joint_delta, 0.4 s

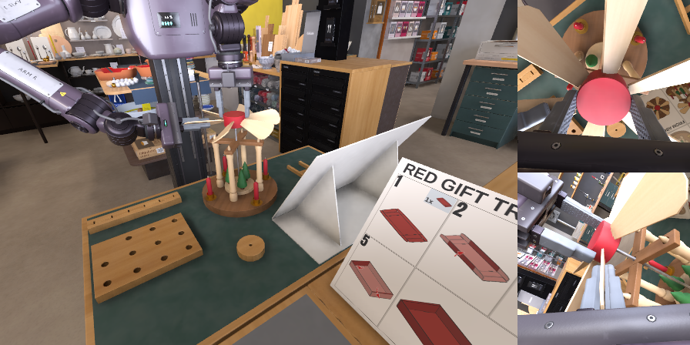R joints 41 66 -88 110 1 38 -82, 380 -54 257, 12 99 -10, 55 -15 -82, 2. L joints 104 17 -110 108 -71 8 141, 404 27 278, 0 0 -100, 62 78 0, 63. Torso joints 885. Base. Camera 1029 -287 483, -73 46 -50, 54 84 -3

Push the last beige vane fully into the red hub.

R501490502500498489501498 L500500500500500500500490 B500500500
